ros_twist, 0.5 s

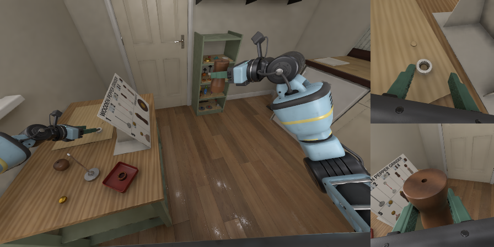R 655 -152 377, 71 62 -34, 66 -75 0, 46. L 668 501 82, 75 -25 -61, -31 -95 0, 58. Base. Camera 182 -3 567, 72 -3 -69, -4 -100 0

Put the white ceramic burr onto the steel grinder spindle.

right_twist: {linear: {x: 0.000, y: 0.000, z: 0.000}, angular: {x: 0.00, y: 0.00, z: 0.00}}
right_gripper: {position: 0.036}
left_twist: {linear: {x: 0.035, y: 0.009, z: -0.033}, angular: {x: -0.01, y: 0.00, z: -0.01}}
left_gripper: {position: 0.058}
cmd_vel: {linear: {x: 0.000, y: 0.000}, angular: {z: 0.000}}
